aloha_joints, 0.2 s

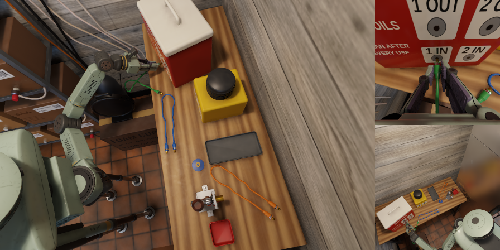R joints -105 77 64 98 87 66 15, 666 446 950, 79 -3 -61, -4 -100 0, 15. Torso joints 584. Base. Camera 612 -225 1767, 7 34 -94, 89 -44 -9
[-1.836, 1.350, 1.111, 1.713, 1.521, 1.155, 0.254, 0.13, 0.584, 0.000, 0.000, 0.000]

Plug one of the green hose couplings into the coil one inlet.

[-1.822, 1.354, 1.114, 1.702, 1.527, 1.149, 0.250, 0.00, 0.584, 0.000, 0.000, 0.000]
